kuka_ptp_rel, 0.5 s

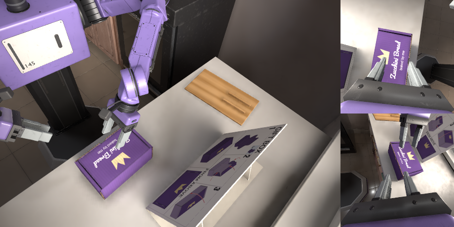R joints 142 77 50 136 98 49 -54, 434 -133 199, 38 64 -67, 90 -9 42, 35. L joints 124 28 57 90 123 63 -60, 542 25 160, 5 -47 -88, -100 -9 -1, 60. Torso joints 641. Base. Camera 901 -102 828, -40 40 -83, 63 77 7

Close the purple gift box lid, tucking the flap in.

R: PTP_REL {A1 0.09, A2 0.22, A3 0.04, A4 -0.11, A5 0.19, A6 0.29, A7 -0.39}
L: PTP_REL {A1 6.44, A2 7.54, A3 -2.64, A4 4.76, A5 -0.10, A6 4.99, A7 -4.11}
SET_torso({t1 -1.2})
